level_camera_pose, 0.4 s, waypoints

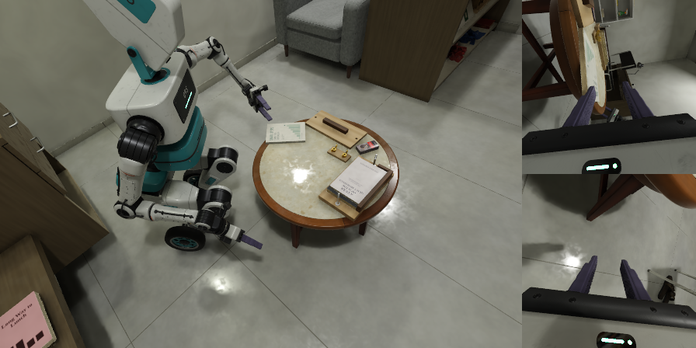R -175 1042 486, 57 82 -4, 68 -50 -54, 50. L -87 886 1126, 44 2 -90, 1 -100 -1, 58. Base. Camera 1364, -11 77 63, 99 14 0
R456760371557582496568450446050 L478721531544502410501400499058 B500500500

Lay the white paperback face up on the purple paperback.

L474735535543500410500400500058
